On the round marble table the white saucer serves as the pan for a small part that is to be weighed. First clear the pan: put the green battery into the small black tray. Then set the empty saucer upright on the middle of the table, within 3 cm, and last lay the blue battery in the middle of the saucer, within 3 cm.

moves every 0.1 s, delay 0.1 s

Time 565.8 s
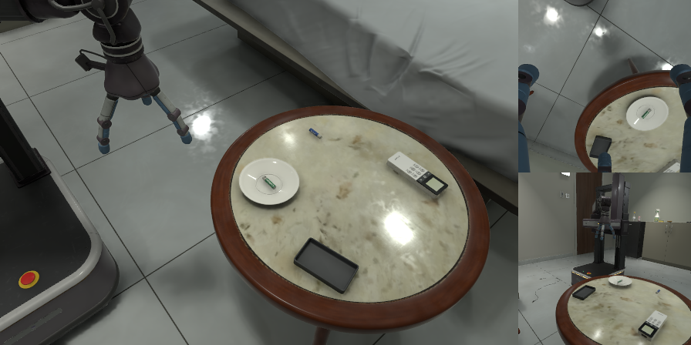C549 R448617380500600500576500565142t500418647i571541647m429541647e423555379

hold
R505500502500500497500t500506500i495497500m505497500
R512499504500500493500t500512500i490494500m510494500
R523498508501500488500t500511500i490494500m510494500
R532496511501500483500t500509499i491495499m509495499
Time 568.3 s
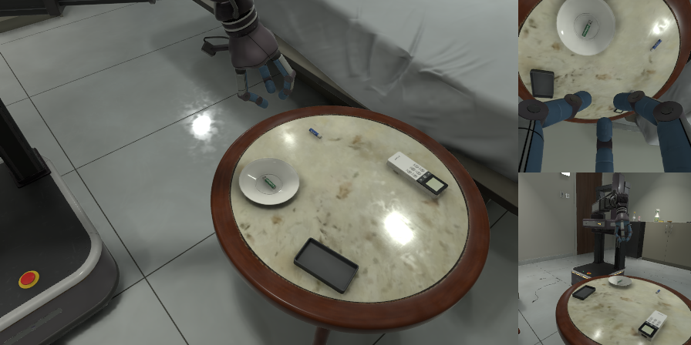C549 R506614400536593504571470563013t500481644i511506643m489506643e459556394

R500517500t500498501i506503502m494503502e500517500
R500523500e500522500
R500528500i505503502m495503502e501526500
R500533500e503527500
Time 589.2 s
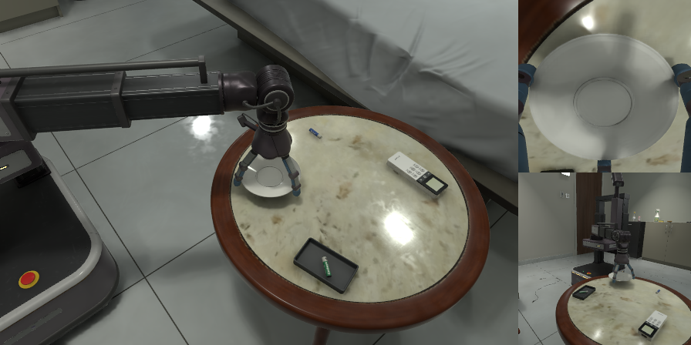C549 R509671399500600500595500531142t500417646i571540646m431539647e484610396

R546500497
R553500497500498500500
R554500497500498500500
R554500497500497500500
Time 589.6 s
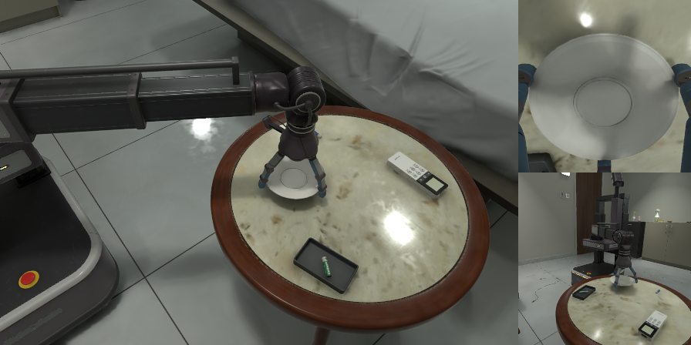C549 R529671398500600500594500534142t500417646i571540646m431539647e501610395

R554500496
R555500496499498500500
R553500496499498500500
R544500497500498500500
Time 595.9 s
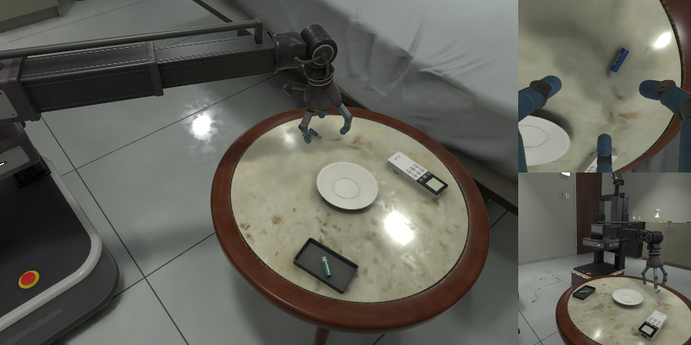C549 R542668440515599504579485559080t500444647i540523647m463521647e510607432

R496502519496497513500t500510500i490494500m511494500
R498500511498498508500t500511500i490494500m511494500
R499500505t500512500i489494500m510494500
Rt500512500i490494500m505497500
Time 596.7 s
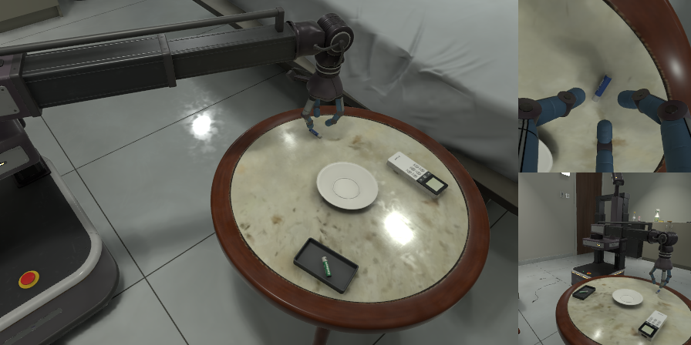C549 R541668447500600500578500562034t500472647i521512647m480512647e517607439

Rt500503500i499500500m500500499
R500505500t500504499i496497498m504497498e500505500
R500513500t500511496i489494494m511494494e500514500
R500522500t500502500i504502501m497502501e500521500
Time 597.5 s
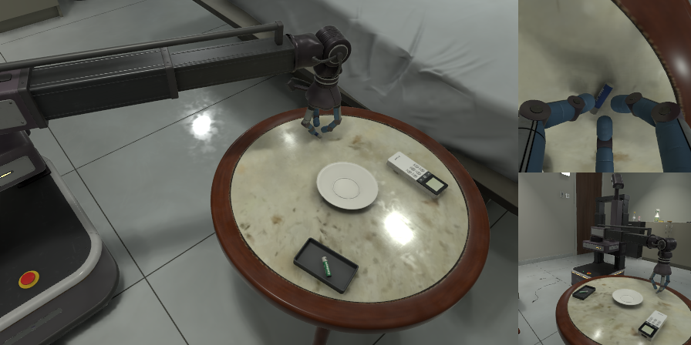C549 R541678447500600500578500562025t500478646i517510646m483510645e517617439

hold
hold
Rt500502500i498499500m502499500
Rt500505500i496498500m504498500
hold
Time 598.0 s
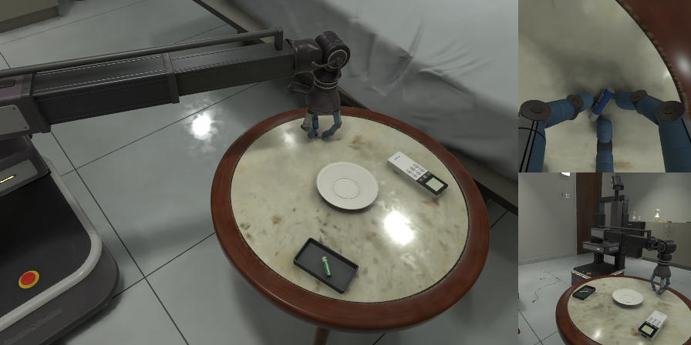C549 R541679447500600500578500562027t500478647i518511646m481511646e517617439

Rt500505500i496498500m504498500
Rt500505500i496498500m504498500
Rt500505500i496498500m504498500
Rt500505500i496498500m504498500
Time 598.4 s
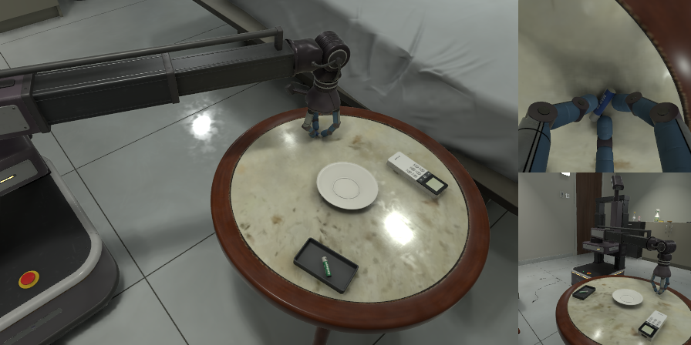C549 R541679447500600500578500562016t500484647i514508646m486508646e517617439

Rt500499500i496497500m504497500
Rt500499500i496497500m504497500
Ri495496500m505497500
Ri494497499m505497499
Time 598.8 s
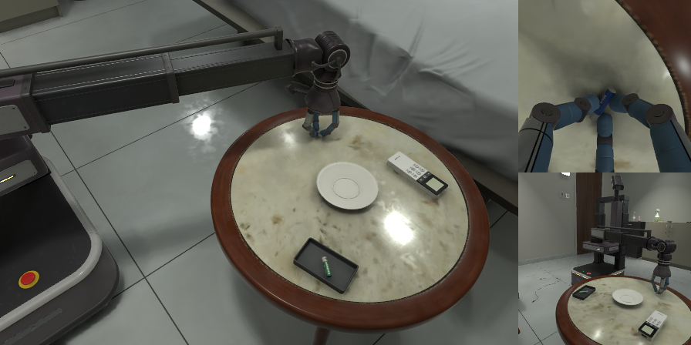C549 R541679447500600500578500562013t500484647i512507647m488507647e517617439

Ri494497499m506497499
Rt500501499i494496499m506497499
Ri494496499m505497499
Rt500505498i496497497m504497497
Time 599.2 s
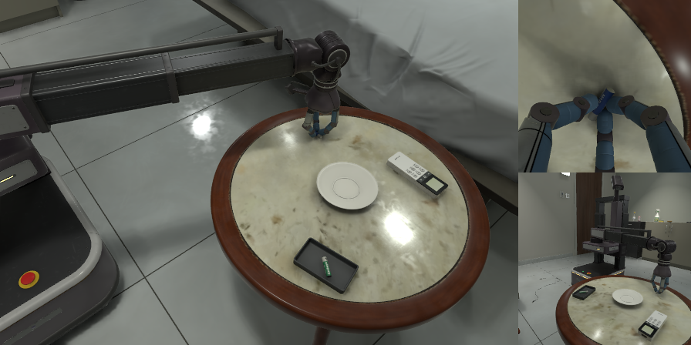C549 R541679447500600500578500562008t500483647i508505648m492505647e517617439

Rt500509497i493495495m507496495
hold
Ri493495496
hold
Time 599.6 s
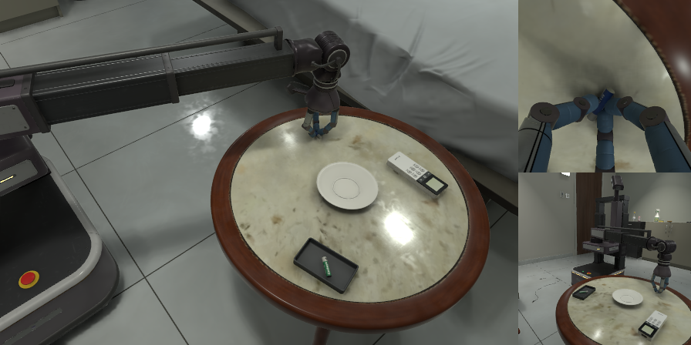C549 R540679447500600500578500562005t500484647i507505647m494505646e517617439

hold
R501498499
R501491499e500491499
R501483499e500483499
R500477500e500478500
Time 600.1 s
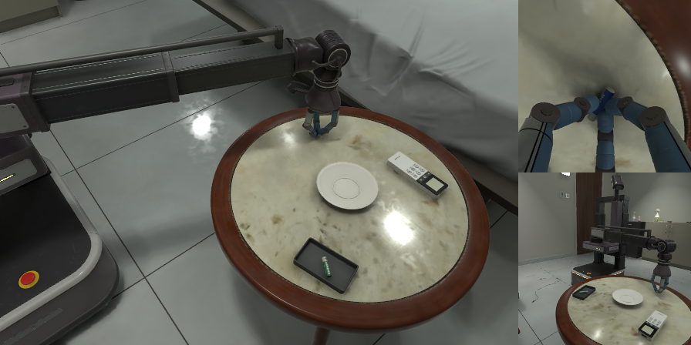C549 R541675446500600500578500562005t500484647i507505647m494505646e517615439

R500479500e500479500
R500486500e500486500
hold
hold
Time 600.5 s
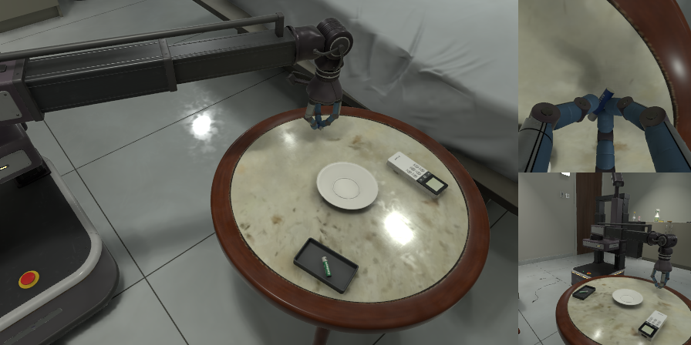C549 R541671446500600500578500562005t500484647i507505647m494505646e517609439

hold
R501500495501500496500
R502499488503501492500
R503497479504501486500
R505495474505502483500
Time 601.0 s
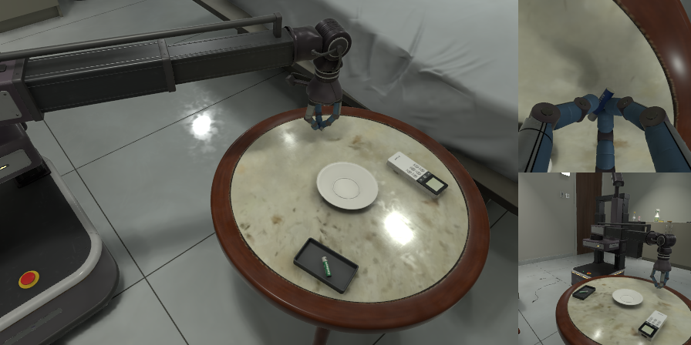C549 R541671444506600502579494562005t500484647i507505647m494505646e513609434

R506493469505502481500
R508491464504502481500
R510490457503503482500
R512490451502503485500
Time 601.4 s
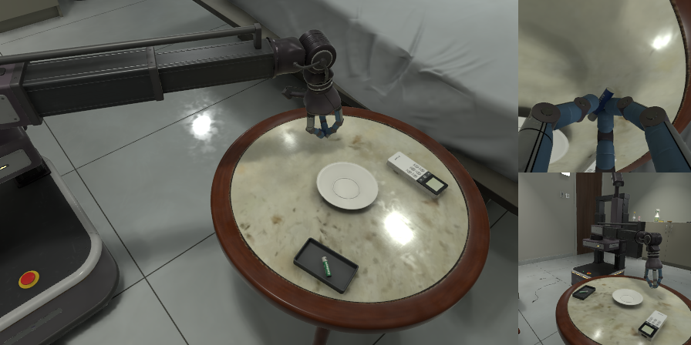C549 R544668433528596507576474559005t500484647i507505647m494505646e502609421

R514494446501504491500t500508496i492494495m507495495
R515498444499504498500t500509496i491494494m509494495
R516503444498504503500t500510495i489493493m510493494
R516505445497503506500
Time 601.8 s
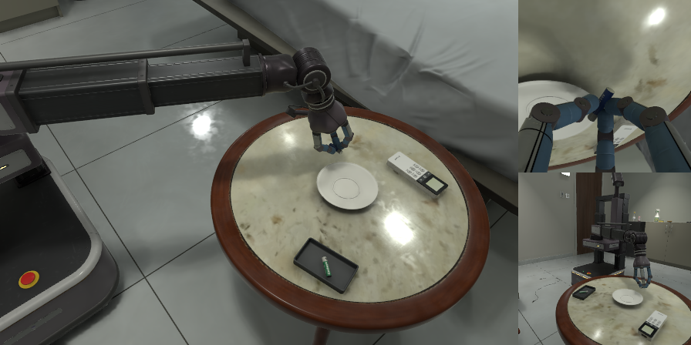C549 R550666414537593506576466555004t500484647i507505646m494505646e503609405

R513505453498503507500t500511494i488492492m511492492
R510504464498502506500
R506502479
R503501491499501502500
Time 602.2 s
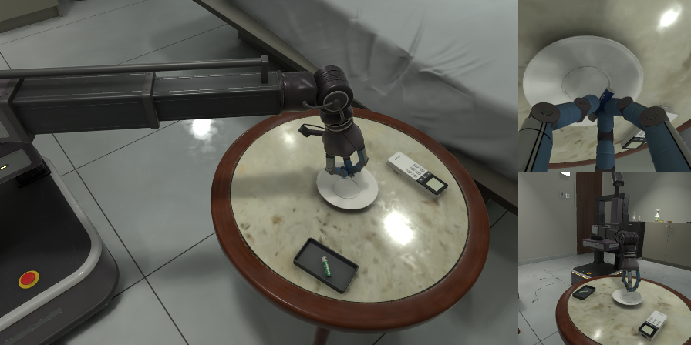C549 R554668398530595503580473554004t500485647i506505646m495504646e511609394

hold
hold
hold
R499502500
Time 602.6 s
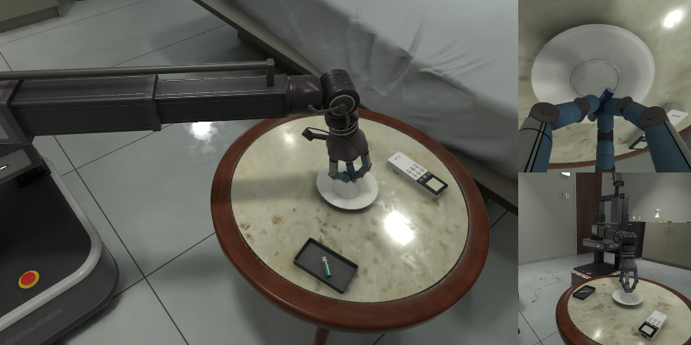C549 R555668397529596502581474553004t500485646i506505646m495504646e512609394

R500509500e499509499
R500517500e500517499
R500522500e500522499
R500520500e499521499
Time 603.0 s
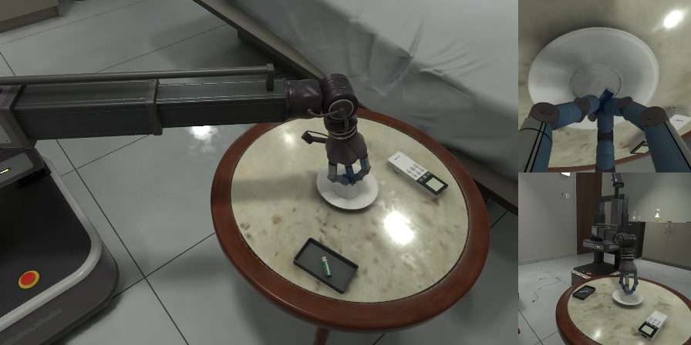C549 R554674397529596502581474553004t500485646i506505646m495504646e512614394

R500513500e500513499
R500505500
hold
hold
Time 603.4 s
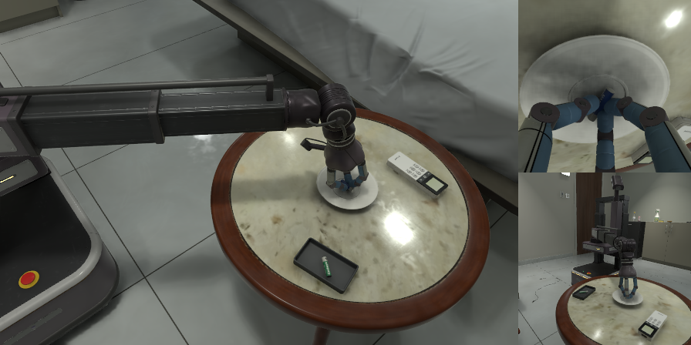C549 R554676397529596502581474553004t500485646i506505646m495504646e512617394

Rt500511495
Rt500508496i492495494m507495495
Rt500502498i501500498m498500498
Rt500498500i508504500m491504501
Rt500498500i509504501m490505501
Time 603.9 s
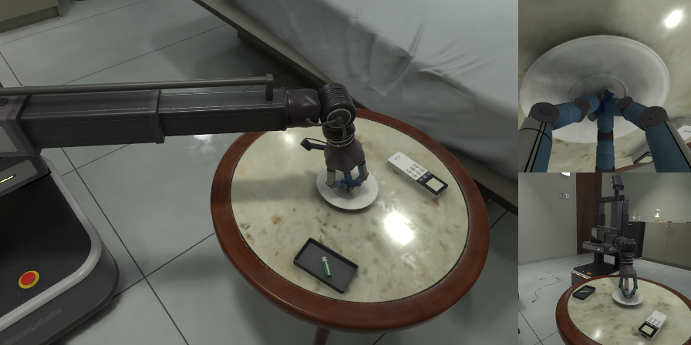C549 R554676397529596502581474553008t500484646i508506645m492506645e512617394

Rt500498501i510504502m490505502
Rt500499500i505502501m495502501
hold
Rt500499500i499500500m500499500
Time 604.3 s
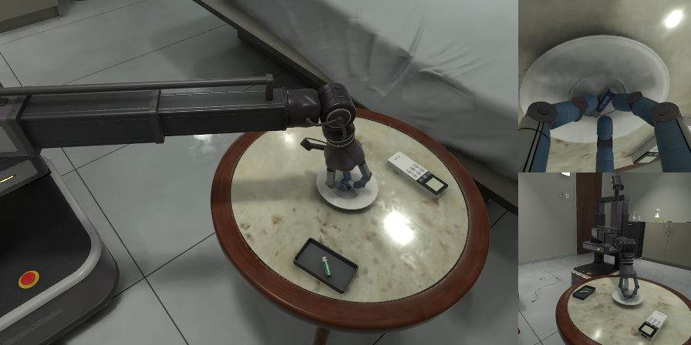C549 R554676397529596502581474553020t500482646i516509647m484509647e512617394

hold
Rm501500500
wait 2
R500498500
R500492500e500492499
R500483500e500483499
R500474500e498477499
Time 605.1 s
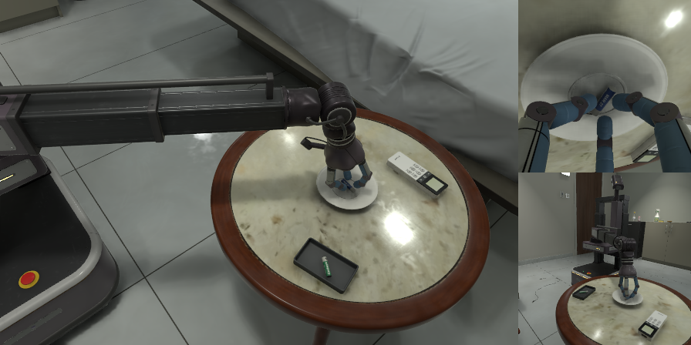C549 R554673397529596502581474553020t500482646i515509647m484509647e512615394

R500469500e497473499
R500468500e498472499
R500472500e500473499
R500479500e501479499
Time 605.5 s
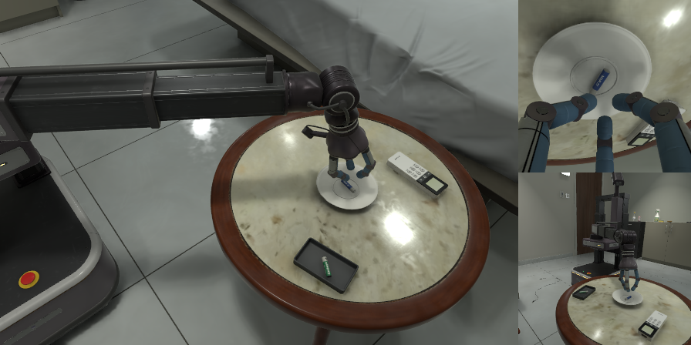C549 R554664397530596502581474553020t500482646i515509647m484509647e511605394

hold
hold
hold
R489500499501500499500t500498500i502501500m498501500
